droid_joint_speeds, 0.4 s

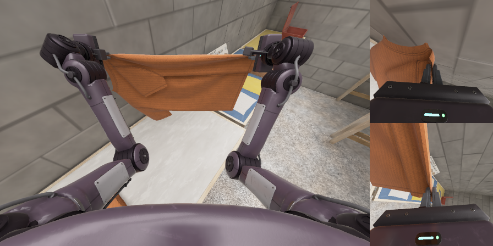R joints 38 -6 14 111 -7 -83 -98, 668 -280 550, 91 0 -42, 42 1 91, 4. L joints 43 -10 17 108 26 -84 44, 666 326 550, 90 1 -43, 43 0 90, 5. Torso joints 880. Base. Head 0 52. Camera 132 0 784, 61 0 -79, 0 -100 0

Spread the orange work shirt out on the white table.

[0.00, -0.01, 0.01, 0.00, -0.01, 0.00, -0.01, 1.00, 0.00, 0.01, -0.01, 0.00, 0.01, 0.00, 0.01, 1.00, 0.000, 0.000, -0.018, 0.038, 0.00, 0.00]
